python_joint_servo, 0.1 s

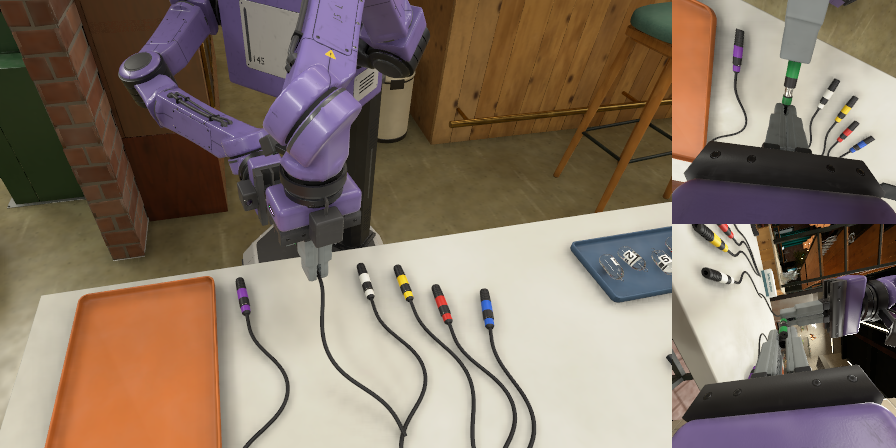R joints 74 -9 92 73 -24 30 -8, 532 328 84, 56 83 0, 0 0 100, 13. L joints 140 0 -26 71 43 -87 55, 574 395 91, 0 -1 -100, -83 56 0, 4. Torso joints 604. Camera 898 625 524, -63 -39 -67, -54 84 1
right.servo_j([1.291, -0.156, 1.614, 1.280, -0.417, 0.523, -0.137])
right.gripper.move(0.013)
left.servo_j([2.441, 0.001, -0.461, 1.243, 0.753, -1.513, 0.963])
left.gripper.move(0.004)
torso.move(0.604)

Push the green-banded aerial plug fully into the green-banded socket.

right.servo_j([1.292, -0.159, 1.614, 1.275, -0.417, 0.522, -0.137])
right.gripper.move(0.000)
left.servo_j([2.467, -0.019, -0.449, 1.288, 0.759, -1.511, 0.969])
left.gripper.move(0.000)
